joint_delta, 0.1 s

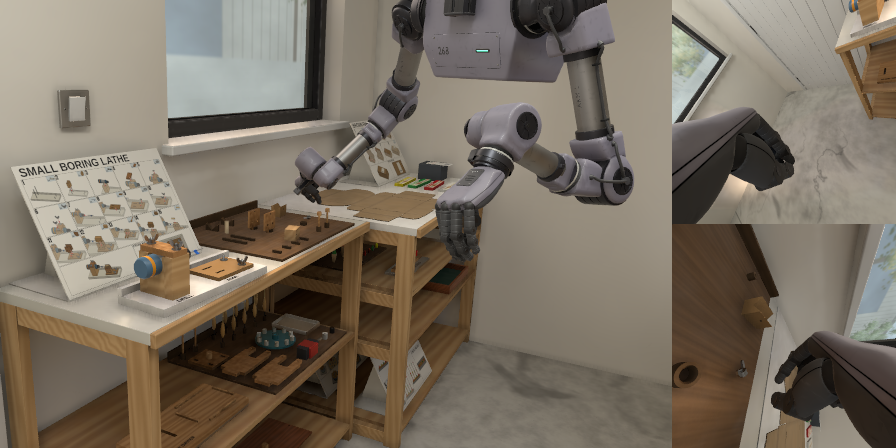R joints -36 41 84 -6 -86 86, 55 -666 75, -64 -17 -75, 14 -99 10, 3, tips 15 33 124, 22 60 126, 5 43 74, -11 40 66, -27 37 59. L joints -20 10 135 0 -80 0, 345 322 213, -3 16 -99, -100 5 4, 0, tips 14 -41 123, 21 -51 125, 5 -50 125, -11 -51 122, -29 -52 109. Torso joints 787. Base. Camera 1016 1019 493, -51 -82 -25, -86 52 4

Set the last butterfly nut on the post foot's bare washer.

R498502499502502501501t500501500i500500500m500499500r500500500l499500499 L500496500496499496501t501498499i500503499m500501500r500500500 B504504526
